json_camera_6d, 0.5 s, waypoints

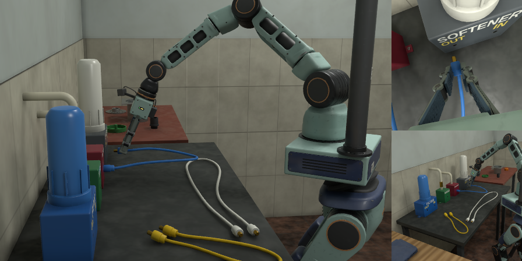R -240 55 1669, -40 90 18, -8 -23 97, 19. Base. Camera 1345, 1 -97 -23
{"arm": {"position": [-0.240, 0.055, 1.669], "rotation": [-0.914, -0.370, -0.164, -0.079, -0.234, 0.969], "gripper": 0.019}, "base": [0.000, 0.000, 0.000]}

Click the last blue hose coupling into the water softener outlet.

{"arm": {"position": [-0.242, 0.054, 1.678], "rotation": [-0.910, -0.360, -0.208, -0.129, -0.232, 0.964], "gripper": 0.000}, "base": [0.000, 0.000, 0.000]}
